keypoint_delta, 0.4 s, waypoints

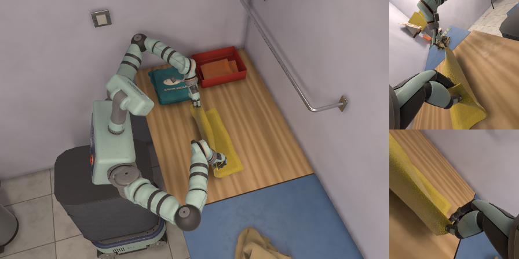R 93 1353 753, -9 100 -3, 95 9 29, 1, tips 14 34 104, 18 48 105, 3 47 104. L -6 1336 1089, 1 100 1, -46 -1 89, 0, tips 14 -36 103, 18 -48 105, 4 -49 105. Base. Camera 2265, 0 82 57, 100 0 0

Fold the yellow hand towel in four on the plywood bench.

R518509508509501503500499500t500512495i499489496m500497499 L518509509507500501507500501t500490495i499509496m500504498 B500500500
